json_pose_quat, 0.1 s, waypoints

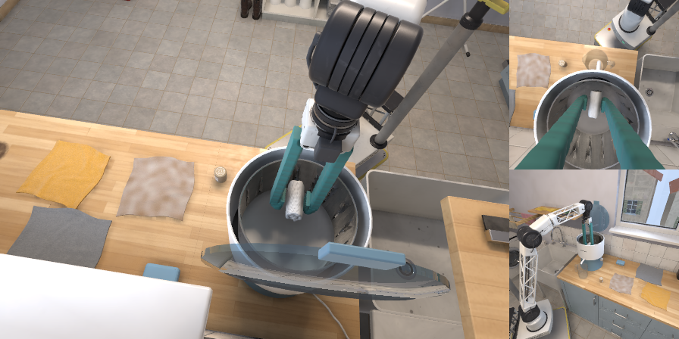R 740 313 290, 1 0 -100, -71 71 -1, 47. Camera 995 444 913, -32 -35 -88, -80 60 5
{"arm": {"position": [0.740, 0.313, 0.290], "rotation": [0.004, -0.383, 0.924, -0.002], "gripper": 0.047}}

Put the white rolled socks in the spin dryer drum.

{"arm": {"position": [0.732, 0.309, 0.239], "rotation": [0.020, -0.364, 0.931, -0.002], "gripper": 0.045}}
